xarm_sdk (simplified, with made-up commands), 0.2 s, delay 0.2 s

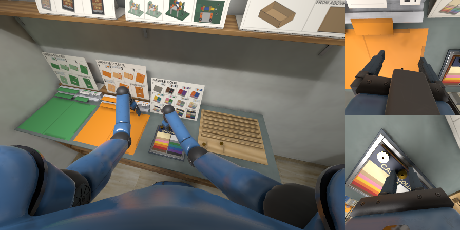R 538 54 49, 0 0 -100, 73 -69 0, 33. L 635 339 112, 8 -1 -100, -36 -93 -2, 94. Base. Camera 103 4 832, 58 3 -81, 6 -100 0
right.set_servo_cartesian([537.7, 54.0, 48.9, -179.9, 0.0, 46.7])
right.set_gripper_position(301)
left.set_servo_cartesian([634.9, 339.1, 111.6, -178.9, -4.3, -21.4])
left.set_gripper_position(850)
base.move(0.0, 0.0, 0.0)

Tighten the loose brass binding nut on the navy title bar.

right.set_servo_cartesian([537.2, 54.0, 48.7, -179.9, 0.0, 96.3])
left.set_servo_cartesian([634.9, 339.2, 111.5, -178.9, -4.3, -21.4])
base.move(0.0, 0.1, 0.0)
